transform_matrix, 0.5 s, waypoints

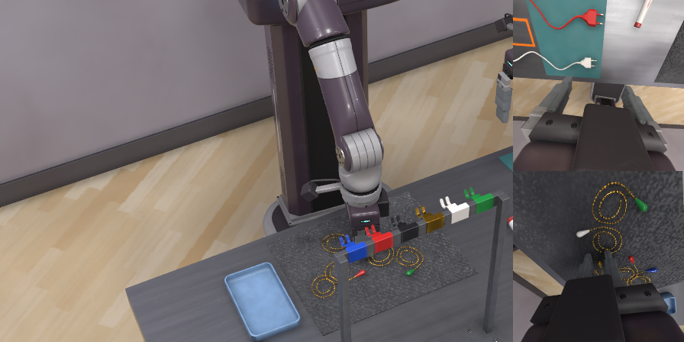R 574 -162 15, -1 1 -100, 98 -21 -1, 23. L 493 197 161, 0 0 -100, 0 -100 0, 94. Base. Camera 1588 -537 1128, -75 15 -65, 27 96 -10
right matrix: 0.210 0.978 -0.014 0.574 0.978 -0.210 0.005 -0.162 0.002 -0.014 -1.000 0.015; gripper: 0.023
left matrix: 1.000 0.000 -0.003 0.493 0.000 -1.000 0.000 0.197 -0.003 0.000 -1.000 0.161; gripper: 0.094
base: 0.000 0.000 0.000

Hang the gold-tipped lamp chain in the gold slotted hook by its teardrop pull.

right matrix: 0.209 0.978 -0.007 0.574 0.978 -0.209 -0.001 -0.162 -0.002 -0.007 -1.000 0.015; gripper: 0.021
left matrix: 1.000 0.000 -0.001 0.493 0.000 -1.000 0.000 0.197 -0.001 0.000 -1.000 0.161
